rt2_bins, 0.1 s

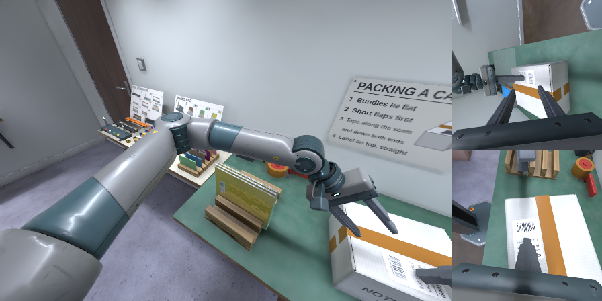R 344 -454 159, 21 36 -91, 87 -50 0, 0. L 392 -312 254, -20 -74 -65, 17 62 -76, 60. Base. Camera 139 10 639, 79 13 -59, 16 -99 0

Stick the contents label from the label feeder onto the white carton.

0 130 136 128 128 128 128 254 129 133 135 128 128 128 135 128 128 128
